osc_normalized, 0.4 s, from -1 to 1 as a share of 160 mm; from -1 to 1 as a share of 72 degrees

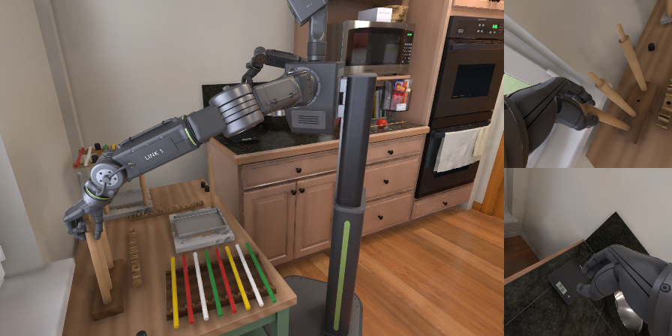R 493 -429 472, 0 0 -100, 88 -48 0, 18, tips 13 24 104, 20 55 105, 5 55 105, -9 34 55, -18 33 50. L 457 667 232, 0 0 -100, -96 -28 0, 16, tips 12 -25 105, 20 -53 105, 5 -55 105, -9 -34 55, -18 -32 50. Base. Camera -127 1069 614, 35 -87 -35, -93 -37 -2

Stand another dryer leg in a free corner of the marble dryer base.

[0.000, 0.000, 0.000, 0.000, 0.000, 0.000, 0.55, 0.000, 0.000, 0.000, 0.000, 0.000, 0.000, 0.000, 0.000, 0.000, 0.000, 0.000, 0.000, 0.000, 0.000, 0.000, 0.000, 0.002, 0.033, 0.000, 0.000, 0.000, 1.00, 0.005, -0.039, -0.013, -0.006, 0.011, -0.004, 0.000, 0.011, -0.004, 0.000, 0.001, -0.007, 0.001, 0.003, -0.007, 0.000, 0.000, 0.000]
